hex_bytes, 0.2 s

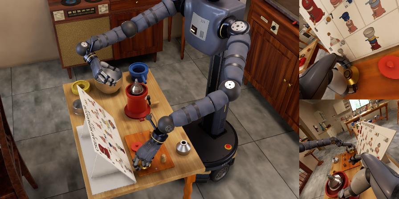R -174 1006 1330, 86 50 -8, -9 0 -100, 89, tips 15 -5 124, 23 99 125, 6 99 125, -10 40 66, -21 39 59. L -29 1197 944, 0 100 1, 82 -1 58, 51, tips 15 -13 124, 24 -79 125, 6 -79 125, -10 -40 62, -21 -40 56. Base. Camera 1228, 0 66 75, 100 0 0

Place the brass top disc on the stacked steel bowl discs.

800800800800800800148800800800800800800800800800800800800800800800800800800800800800A038008008008008008008008008008008047EB7FD8007ED800800800
